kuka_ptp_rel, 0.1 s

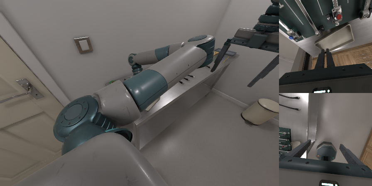R joints 118 -5 -97 58 -61 97 -117, 628 111 294, 0 0 -100, 0 -100 0, 128. L joints 103 -5 108 118 67 99 147, 381 395 58, -14 -55 -82, 97 -24 0, 8. Torso joints 647. Camera 105 68 517, 43 59 -69, 81 -59 0

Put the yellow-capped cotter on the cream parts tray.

L: GRIP(0.2)
